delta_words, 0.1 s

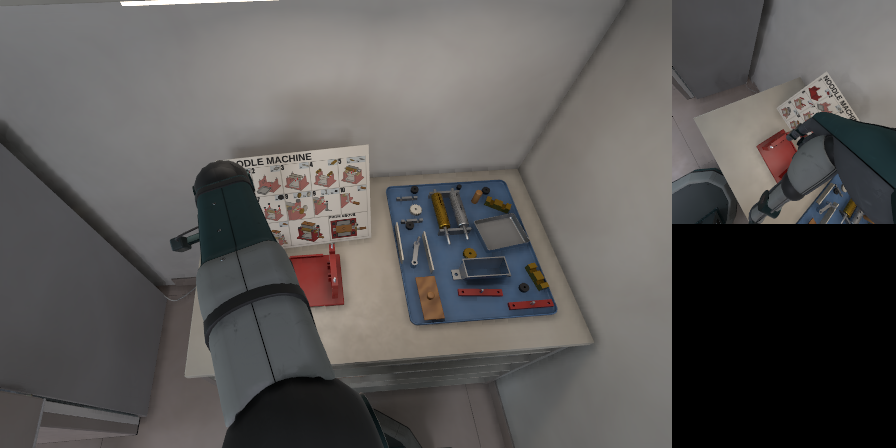R -165 628 300, 18 89 -42, -35 45 82, 72, tips 15 -12 123, 15 105 124, 6 43 74. Base. Camera 1012, 0 85 53, 100 0 0

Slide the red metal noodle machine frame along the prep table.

R down 21t500500500i500500500m501500501 B500500500
